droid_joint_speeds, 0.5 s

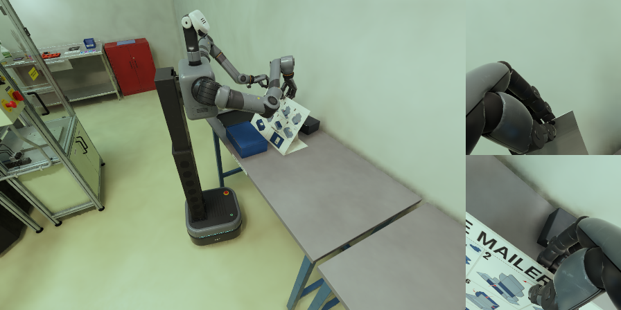R joints 66 18 -48 85 54 -102 52, 571 54 1133, -42 -10 -90, 88 21 -43, 13, tips 17 31 123, 25 61 125, 6 60 125, -14 60 120. L joints 72 98 -117 111 -54 -43 156, 583 361 1089, 66 1 -75, -75 -1 -66, 0, tips 17 -39 123, 24 -52 124, 6 -51 125, -12 -45 120. Torso joints 793. Base. Camera 21 -1126 1737, 13 76 -64, 98 -21 -5

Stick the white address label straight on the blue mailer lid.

[0.07, -0.02, 0.03, -0.07, 0.03, -0.02, -0.03, 0.77, 0.000, -0.002, 0.002, 0.000, -0.001, -0.001, 0.000, 0.005, 0.000, 0.000, 0.005, 0.000, 0.00, 0.00, 0.00, 0.00, 0.00, 0.00, 0.00, 1.00, 0.000, 0.000, 0.000, 0.000, 0.000, 0.000, 0.000, 0.000, 0.000, 0.000, 0.000, 0.000, 0.000, 0.000, 0.000, 0.000]
